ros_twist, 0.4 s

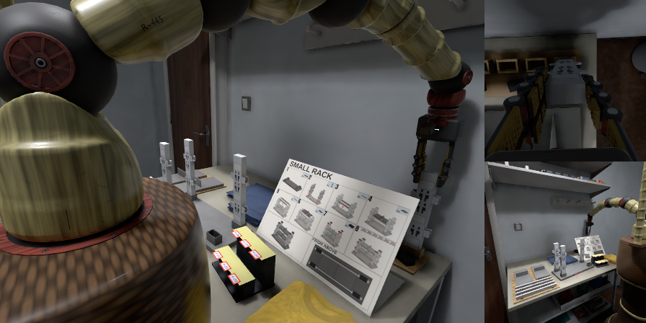R 877 -156 271, 14 0 -99, 0 -100 0, 41. Base. Camera 39 -376 514, 56 78 -29, 81 -58 1

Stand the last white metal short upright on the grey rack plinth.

twist: {linear: {x: -0.002, y: -0.005, z: 0.096}, angular: {x: 0.00, y: 0.01, z: 0.02}}
gripper: {position: 0.030}
cmd_vel: {linear: {x: 0.000, y: 0.000}, angular: {z: 0.000}}
